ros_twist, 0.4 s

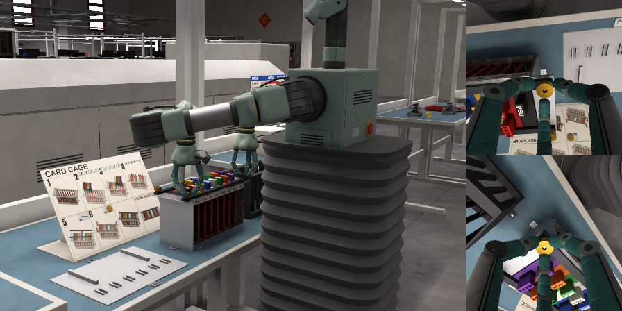R 410 -139 201, 0 0 -100, -33 94 0, 18, tips 0 -16 145, 15 7 146, -16 9 146. L 413 197 205, 0 0 -100, -40 91 0, 30, tips 0 23 146, 20 -12 147, -20 -11 146. Base. Camera -562 1376 627, 55 -81 -20, -83 -56 2

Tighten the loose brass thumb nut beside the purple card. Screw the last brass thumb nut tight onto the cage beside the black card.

right_twist: {linear: {x: -0.002, y: 0.001, z: 0.000}, angular: {x: 0.00, y: 0.00, z: -0.34}}
right_gripper: {position: 0.004}
right_thumb: {thumb_x: 0.000, thumb_y: 0.000, thumb_z: 0.000}
right_index: {index_x: 0.000, index_y: 0.000, index_z: 0.000}
right_middle: {middle_x: 0.000, middle_y: 0.000, middle_z: 0.000}
left_twist: {linear: {x: 0.001, y: 0.000, z: -0.003}, angular: {x: 0.00, y: 0.00, z: 0.35}}
left_gripper: {position: 0.030}
left_thumb: {thumb_x: 0.000, thumb_y: 0.000, thumb_z: 0.000}
left_index: {index_x: 0.000, index_y: 0.000, index_z: 0.000}
left_middle: {middle_x: 0.000, middle_y: 0.000, middle_z: 0.000}
cmd_vel: {linear: {x: 0.000, y: 0.000}, angular: {z: 0.000}}
